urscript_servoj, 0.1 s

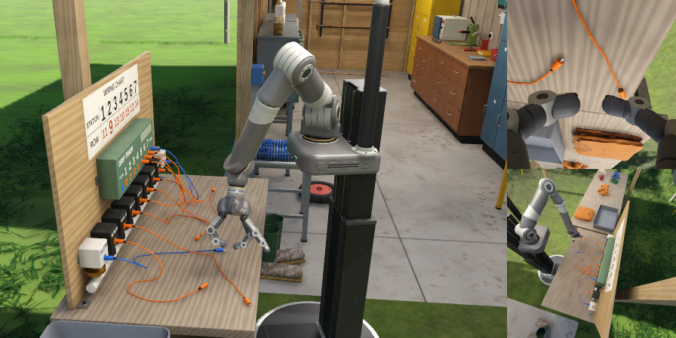R joints -61 50 -33 131 -48 -47 -53, 427 285 123, 15 39 -91, -98 18 -9, 22, tips 0 -24 158, 30 124 157, 0 21 161, -30 124 157. Torso joints 942. Base. Camera 589 1739 1005, -15 -91 -38, -99 15 3
servoj([-1.0578, 0.8786, -0.5722, 2.2937, -0.8426, -0.8272, -0.9303])
rq_move(218)
set_thumb([0.000, -0.024, 0.158])
set_index([0.030, 0.124, 0.157])
set_middle([0.000, 0.021, 0.161])
set_ring([-0.030, 0.124, 0.157])
set_torso([0.942])
set_base([0.000, 0.000, 0.0000])

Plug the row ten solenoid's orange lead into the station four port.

servoj([-0.9944, 0.9568, -0.4997, 2.1693, -0.9602, -0.9536, -0.8907])
rq_move(217)
set_thumb([0.000, -0.025, 0.159])
set_base([0.000, 0.000, 0.0002])
